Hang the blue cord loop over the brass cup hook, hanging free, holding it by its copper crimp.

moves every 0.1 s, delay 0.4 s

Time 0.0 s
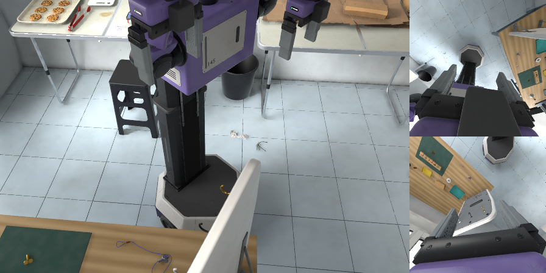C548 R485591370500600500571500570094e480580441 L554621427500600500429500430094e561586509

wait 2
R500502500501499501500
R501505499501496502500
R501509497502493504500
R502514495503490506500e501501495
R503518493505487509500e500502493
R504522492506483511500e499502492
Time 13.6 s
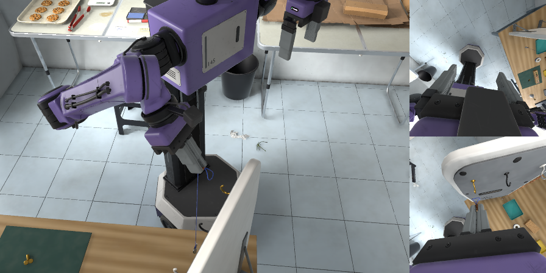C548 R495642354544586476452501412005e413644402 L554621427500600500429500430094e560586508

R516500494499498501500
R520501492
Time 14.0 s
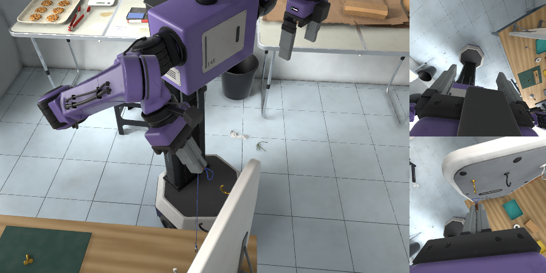C548 R496642354544586476452500412005e413644402 L554621427500600500429500430094e561586508

R511505495
R507506497
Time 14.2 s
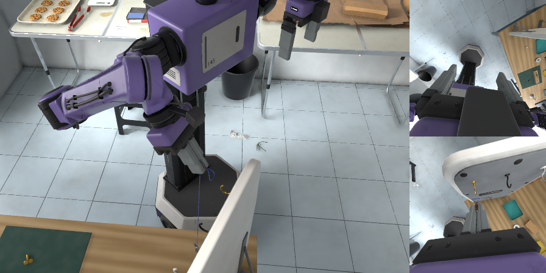C548 R497642353544587477453500412005e414643401 L554621427500600500429500430094e561586508

R504507498
R502508500
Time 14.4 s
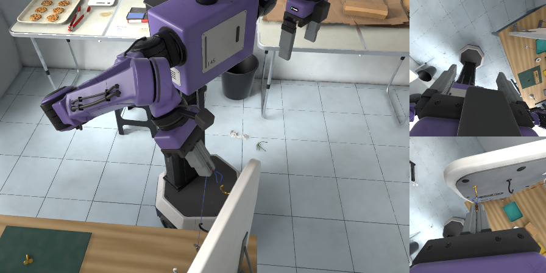C548 R501642352544587477454500411005e417642399 L554621427500600500429500430094e560586508

R499508501
R496507502
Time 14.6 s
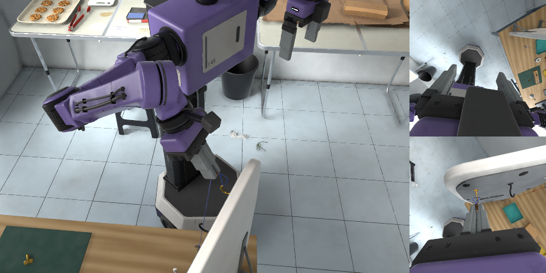C548 R503643350544587477454499411005e418642398 L554621427500600500429500430094e560586508

R494507503
R494507503
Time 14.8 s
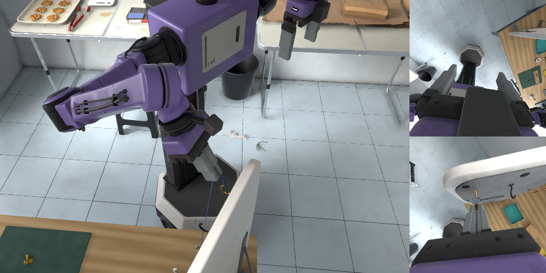C548 R503644350544587476454499411005e418642398 L554621427500600500429500430094e560586508

R494509503
R496512502
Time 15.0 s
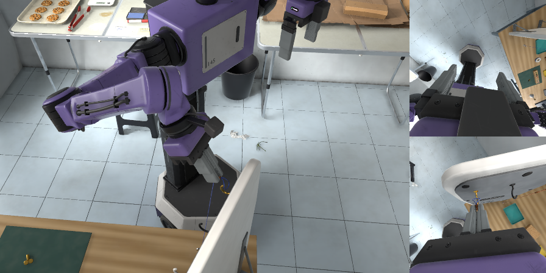C548 R504645350544587476454499411005e417642398 L554621427500600500429500430094e560586508

R498515502
R501518500
